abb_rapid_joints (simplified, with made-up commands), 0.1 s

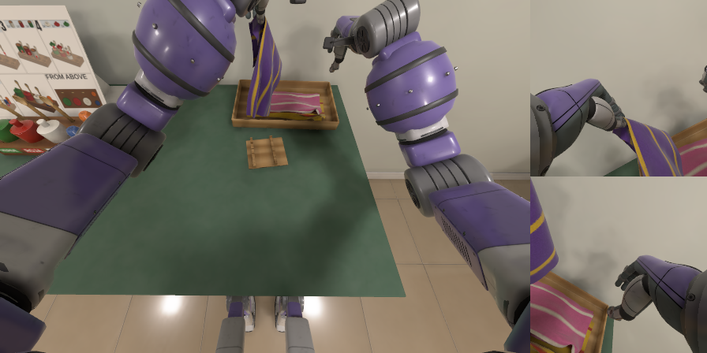R joints 75 25 -27 94 14 -71 30, 698 -191 187, 42 -2 -91, 91 -4 42, 43, tips 15 18 124, 21 76 125, 4 76 125, -12 76 122. L joints 91 11 -44 94 4 -80 44, 684 11 287, 55 -2 -83, -83 3 -55, 0, tips 16 -40 125, 19 -53 126, 5 -48 126, -13 -47 122. Torso joints 408. Base. Head 0 60. Camera 161 0 451, 50 0 -87, 0 -100 0
T_ROB_R: MoveAbsJ [75.5,25.1,-26.9,94.0,13.9,-71.0,29.6], v10, fine, tool0;
T_ROB_R: g_MoveTo 43.3;
T_ROB_R: Set_thumb [14.9,17.6,124.1];
T_ROB_R: Set_index [21.1,76.0,125.1];
T_ROB_R: Set_middle [4.2,75.8,125.4];
T_ROB_R: Set_ring [-12.3,76.3,121.7];
T_ROB_L: MoveAbsJ [90.9,10.6,-44.1,94.4,3.7,-80.1,43.8], v10, fine, tool0;
T_ROB_L: g_MoveTo 0.0;
T_ROB_L: Set_thumb [16.5,-39.5,125.4];
T_ROB_L: Set_index [18.5,-53.1,126.0];
T_ROB_L: Set_middle [4.9,-48.4,126.3];
T_ROB_L: Set_ring [-12.5,-46.6,121.7];
Set_torso [407.8];
Set_base [0.0,0.0,0.0];
Set_head [0.0,60.1];

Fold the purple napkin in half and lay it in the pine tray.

T_ROB_R: MoveAbsJ [74.5,25.9,-26.6,96.3,14.7,-73.4,29.8], v100, fine, tool0;
T_ROB_R: g_MoveTo 43.4;
T_ROB_R: Set_thumb [14.4,17.1,124.1];
T_ROB_R: Set_index [21.0,76.0,125.1];
T_ROB_R: Set_middle [3.9,75.4,125.6];
T_ROB_R: Set_ring [-12.5,76.0,121.8];
T_ROB_L: MoveAbsJ [92.1,11.1,-43.5,96.6,5.3,-83.1,43.3], v150, fine, tool0;
T_ROB_L: g_MoveTo 0.3;
T_ROB_L: Set_thumb [19.0,-71.8,109.8];
T_ROB_L: Set_index [19.7,-33.7,117.3];
T_ROB_L: Set_middle [4.9,-37.8,120.0];
T_ROB_L: Set_ring [-12.5,-47.3,121.7];
Set_torso [408.8];
Set_base [-0.1,0.1,0.0];
